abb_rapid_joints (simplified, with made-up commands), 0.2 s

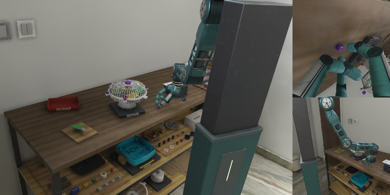R joints 17 18 66 2 -85 -107, 458 -14 844, 0 67 -74, 0 74 67, 33, tips 0 30 106, 19 11 152, -19 11 152. Torso joints 804. Base. Camera -706 627 1530, 81 -38 -44, -39 -92 7
MoveAbsJ [17.0,18.1,66.1,1.8,-84.8,-107.1], v10, fine, tool0;
g_MoveTo 32.6;
Set_thumb [0.0,29.6,106.0];
Set_index [18.7,10.8,152.3];
Set_middle [-19.5,11.2,152.3];
Set_torso [803.9];
Set_base [0.0,0.0,0.0];

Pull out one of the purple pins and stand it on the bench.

MoveAbsJ [17.0,18.1,64.5,1.7,-83.1,-107.2], v40, fine, tool0;
g_MoveTo 32.1;
Set_thumb [0.0,29.5,106.2];
Set_index [18.4,11.2,152.4];
Set_middle [-19.4,11.5,152.3];
